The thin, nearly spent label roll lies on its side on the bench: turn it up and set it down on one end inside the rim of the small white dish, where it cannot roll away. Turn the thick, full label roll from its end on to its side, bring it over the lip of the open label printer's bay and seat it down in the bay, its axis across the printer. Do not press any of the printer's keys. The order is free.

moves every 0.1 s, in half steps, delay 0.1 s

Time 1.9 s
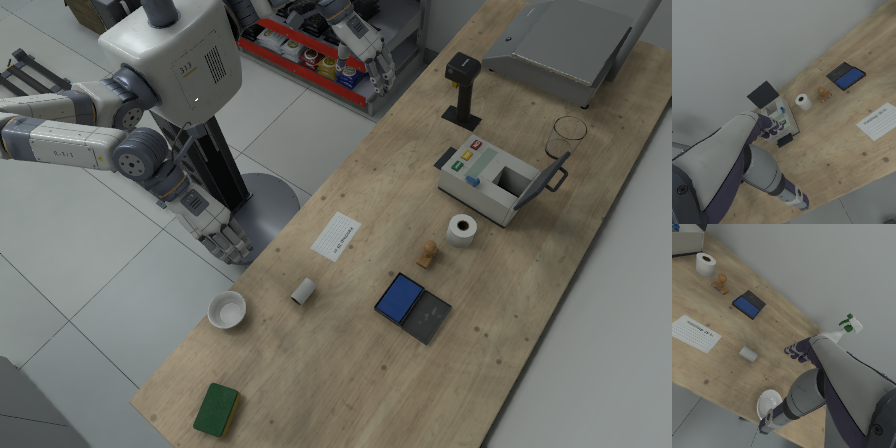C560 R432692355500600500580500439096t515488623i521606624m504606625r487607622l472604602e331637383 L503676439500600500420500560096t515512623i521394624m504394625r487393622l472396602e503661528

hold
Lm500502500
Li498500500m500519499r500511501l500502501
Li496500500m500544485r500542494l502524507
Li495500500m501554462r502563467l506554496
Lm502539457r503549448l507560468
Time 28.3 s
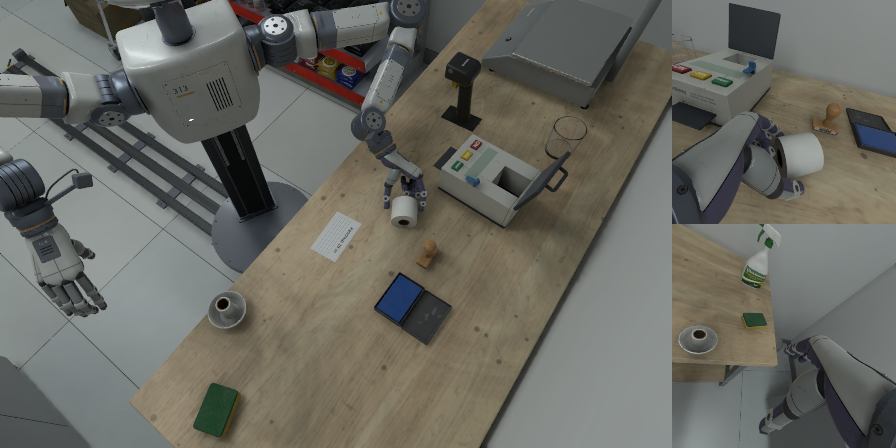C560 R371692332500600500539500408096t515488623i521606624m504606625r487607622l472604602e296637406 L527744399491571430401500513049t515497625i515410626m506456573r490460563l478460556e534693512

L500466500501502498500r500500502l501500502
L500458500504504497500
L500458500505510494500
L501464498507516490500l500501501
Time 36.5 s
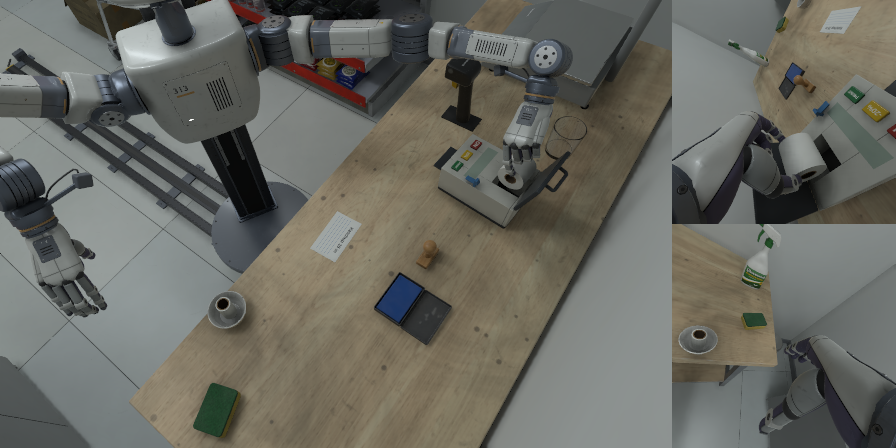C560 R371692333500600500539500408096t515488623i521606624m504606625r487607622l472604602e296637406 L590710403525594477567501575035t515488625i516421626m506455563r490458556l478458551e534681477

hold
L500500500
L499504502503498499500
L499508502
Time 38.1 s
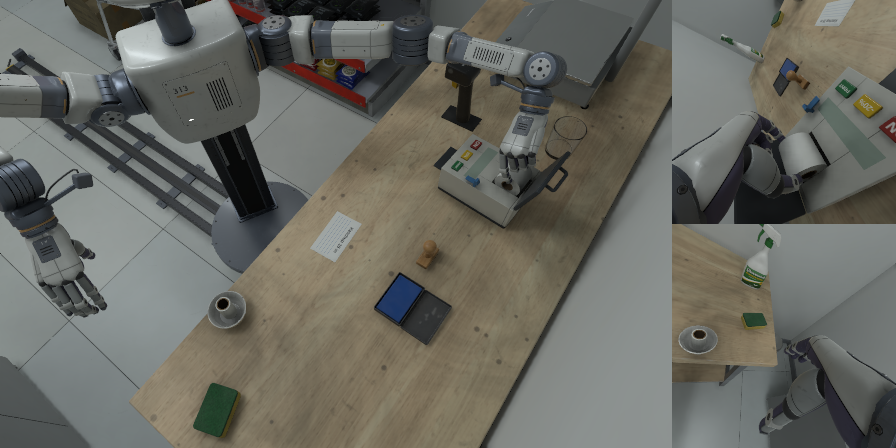C560 R371692332500600500539500408096t515488623i521606624m504606625r487607622l472604602e296637406 L590718403526594478566499575034t516488625i516421626m506455563r490457556l478458551e535684479

L499510502
L500510500
L498510499e499500506
L498512499e499500506
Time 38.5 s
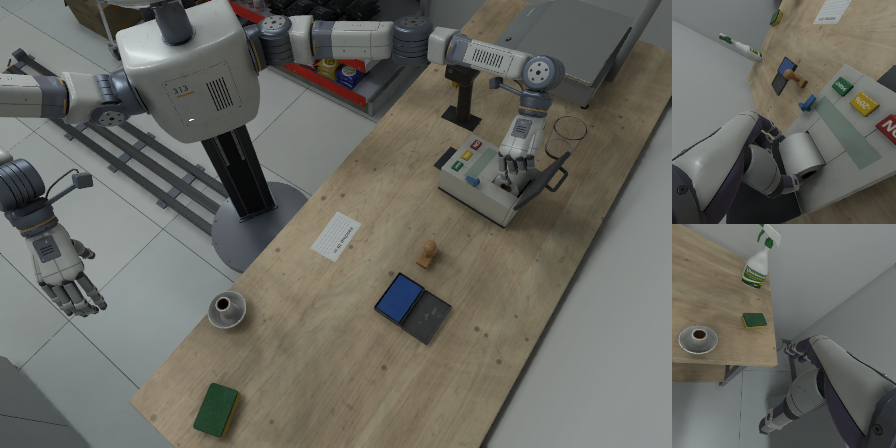C560 R371692332500600500539500408096t515488623i521606624m504606625r487607622l472604602e296637406 L590720403526594478566500575034t516488625i516421626m506455563r490457556l478458551e535685480

L499512502e503502504
L500510500e499506502
L500510500e502500501
L500512500e498504504
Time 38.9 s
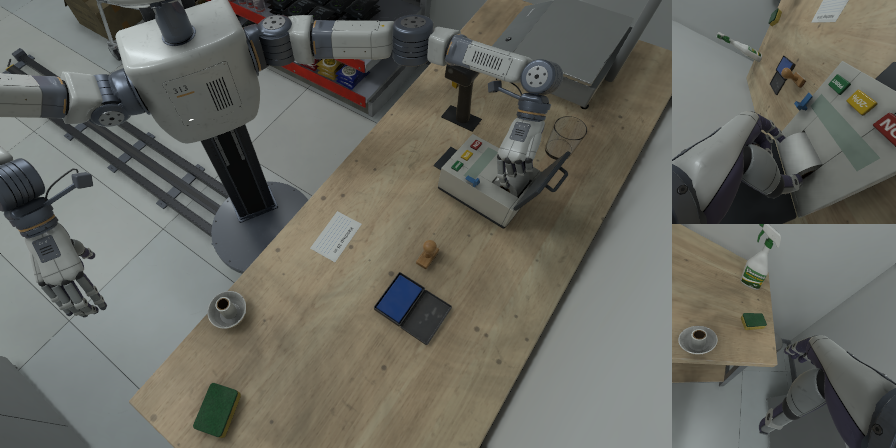C560 R371692333500600500539500408096t515488623i521606624m504606625r487607622l472604602e296637406 L590723404526594478566499575034t516488625i516421626m506455563r490457556l478458551e535686481

L498508499
L499510502
L500506500
hold
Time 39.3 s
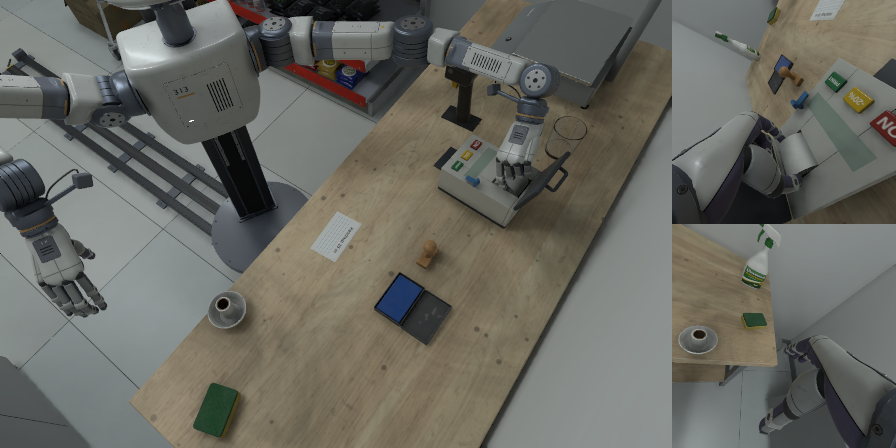C560 R371692332500600500539500408096t515488623i521606624m504606625r487607622l472604602e296637407 L590725404526594478566499575034t516488625i516421626m506455563r490457556l478458551e535687481

L500502500
hold
hold
Lt501481497i501518497
Lt500497500i500503500
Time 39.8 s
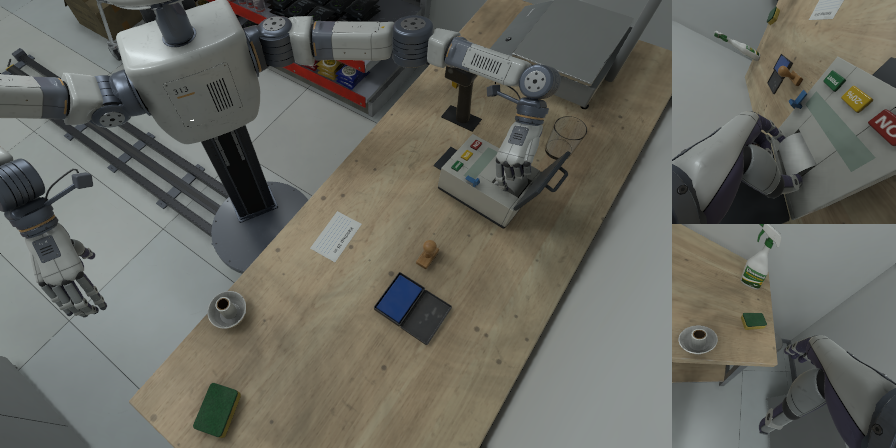C560 R371692332500600500539500408096t515488623i521606624m504606625r487607622l472604602e296637407 L590725404526594478566500575035t516488625i516421626m506455563r490457556l478458551e535687481

Lt500502500i500498500
Lt500503500i501496500
Lt500507500i501493500m500500502r500501501l500501501
Lt499505500i500493500m500501506r500501502
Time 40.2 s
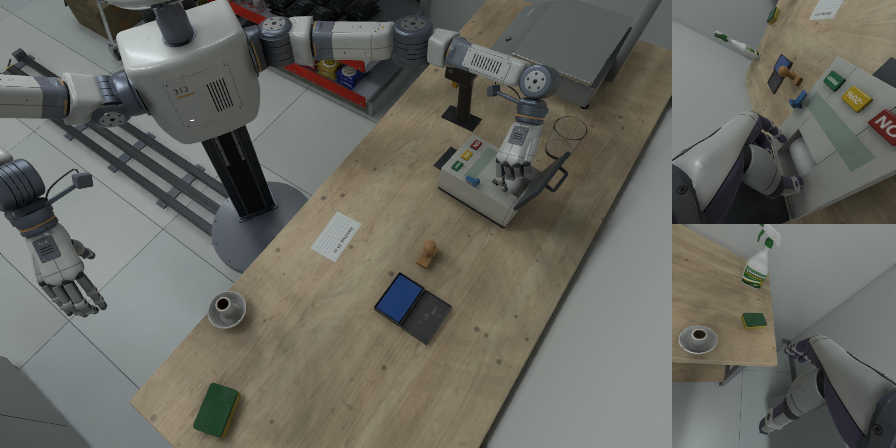C560 R371692332500600500539500408096t515488623i521606624m504606625r487607622l472604602e296637407 L590725404526594478566500575041t516492625i516416626m506455563r490457556l478458551e535687481

Lt499502500i499497500m500500506r500502506l501502505
Lt499499500m500500506r500501504l501501503
L500496500t499504500i499495500m500500505l501501505
L500484500t500504500i500495500m500501504r500502503l500501504
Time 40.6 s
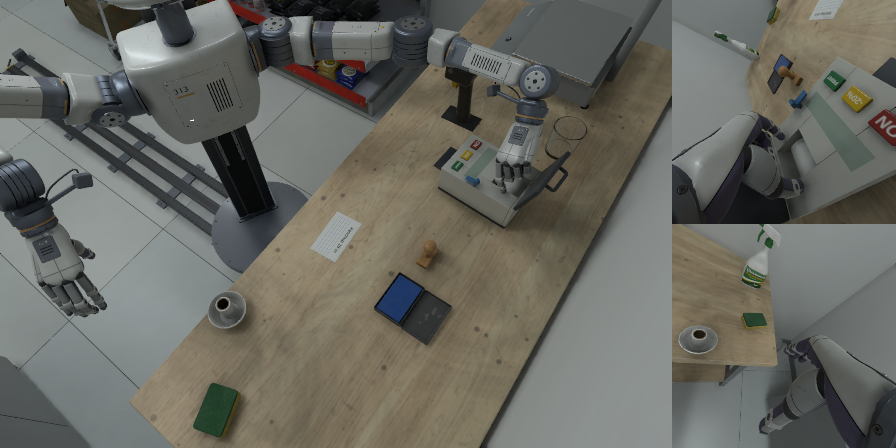C560 R371692332500600500539500408096t515488623i521606624m504606625r487607622l472604602e296638407 L590725404526594478566499575046t515495625i515412626m506456571r490459561l479460555e535687481

L500470500r500502503l500501504
L500454500m500500501r500501503l500500502
L496442505
L490428511r500499501
